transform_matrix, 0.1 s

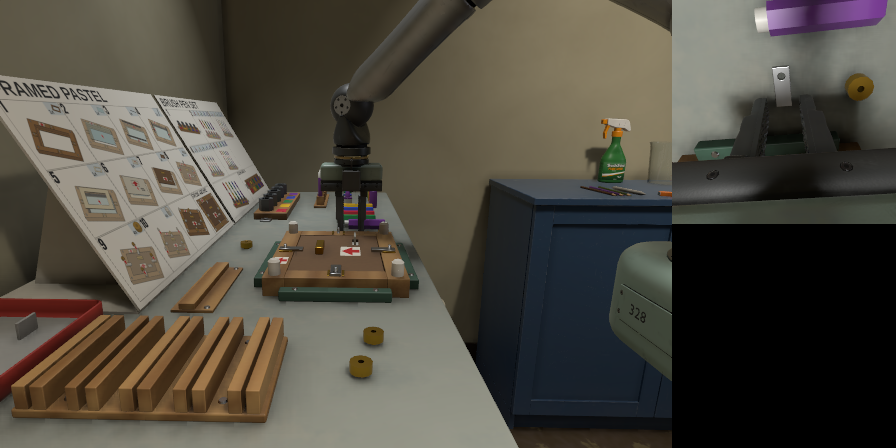R 382 -474 19, 0 0 -100, -100 1 0, 27. Base. Camera 392 326 219, 2 -97 -23, -100 -2 0
matrix: -0.007 -1.000 -0.001 0.382 -1.000 0.007 -0.002 -0.474 0.002 0.001 -1.000 0.019; gripper: 0.027
base: 0.000 0.000 0.000

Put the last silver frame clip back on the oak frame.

matrix: -0.008 -1.000 -0.001 0.382 -1.000 0.008 -0.003 -0.474 0.003 0.001 -1.000 0.013
